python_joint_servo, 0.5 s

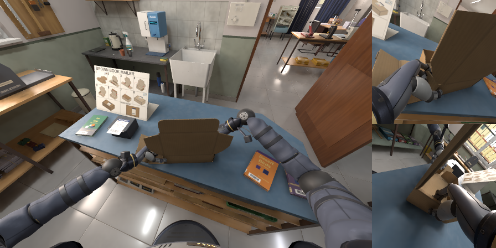R joints 41 37 -42 90 90 -78 -60, 503 -131 47, -1 13 -99, -5 99 13, 7, tips 15 36 124, 24 58 125, 7 58 125, -10 42 58, -22 41 53. L joints 8 55 -41 115 70 -14 45, 446 102 50, -1 -88 -47, -100 3 -4, 25, tips 16 -19 125, 17 -73 125, 7 -44 65, -10 -42 59, -21 -41 53. Torso joints 726. Base. Head 0 46. Camera 130 0 589, 70 0 -72, 0 -100 0
right.servo_j([0.714, 0.642, -0.729, 1.570, 1.579, -1.359, -1.054])
right.gripper.move(0.007)
right.move_thumb(0.015, 0.036, 0.124)
right.move_index(0.024, 0.058, 0.125)
right.move_middle(0.007, 0.058, 0.125)
right.move_ring(-0.010, 0.042, 0.058)
right.move_little(-0.022, 0.041, 0.053)
left.servo_j([0.147, 0.953, -0.712, 2.011, 1.222, -0.251, 0.778])
left.gripper.move(0.025)
left.move_thumb(0.016, -0.019, 0.125)
left.move_index(0.017, -0.073, 0.125)
left.move_middle(0.007, -0.044, 0.065)
left.move_ring(-0.010, -0.042, 0.059)
left.move_little(-0.021, -0.041, 0.053)
torso.move(0.726)
base.move(0.000, 0.000, 0.000)
head.move(-0.001, 0.800)

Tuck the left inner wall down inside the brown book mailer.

right.servo_j([0.698, 0.643, -0.711, 1.561, 1.607, -1.350, -1.083])
right.gripper.move(0.016)
right.move_thumb(0.015, 0.031, 0.125)
right.move_index(0.024, 0.063, 0.125)
right.move_middle(0.007, 0.063, 0.125)
right.move_ring(-0.010, 0.042, 0.059)
right.move_little(-0.022, 0.041, 0.054)
left.servo_j([0.150, 0.951, -0.721, 2.001, 1.235, -0.252, 0.775])
left.gripper.move(0.011)
left.move_thumb(0.016, -0.022, 0.125)
left.move_index(0.016, -0.071, 0.125)
left.move_middle(0.007, -0.044, 0.066)
left.move_ring(-0.010, -0.041, 0.059)
left.move_little(-0.021, -0.040, 0.054)
